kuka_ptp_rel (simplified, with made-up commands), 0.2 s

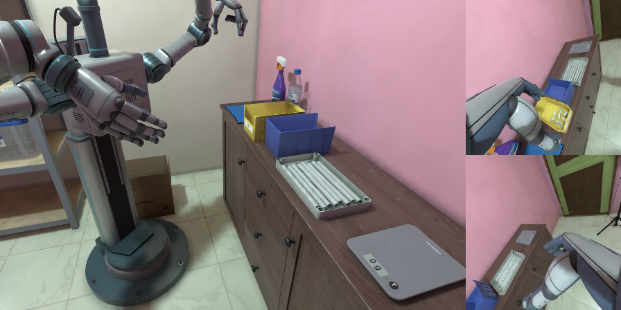R joints 123 83 86 106 86 73 -116, 552 -272 1079, 26 83 -48, 83 -45 -32, 93, tips 15 -10 122, 21 103 119, 4 105 123, -13 105 119, -28 101 98. L joints 150 68 85 106 -27 -137 101, 404 274 1161, -2 -6 -100, -98 -18 3, 78, tips 15 -1 122, 23 -94 122, 6 -94 123, -9 -32 79, -18 -32 71. Torso joints 654. Camera 933 -622 1269, -42 75 -51, 87 50 1

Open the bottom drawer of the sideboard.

R: PTP_REL {A1 0.02, A2 0.06, A3 0.02, A4 0.05, A5 0.00, A6 0.02, A7 -0.01}
L: PTP_REL {A1 -2.93, A2 0.50, A3 -0.60, A4 0.79, A5 -1.16, A6 6.69, A7 0.98}
L: GRIP(58.2)
L: SET_thumb({thumb_x 0.0, thumb_y -8.7, thumb_z 0.1})
L: SET_index({index_x 0.0, index_y 9.8, index_z 1.1})
L: SET_middle({middle_x 0.0, middle_y 8.8, middle_z 0.0})
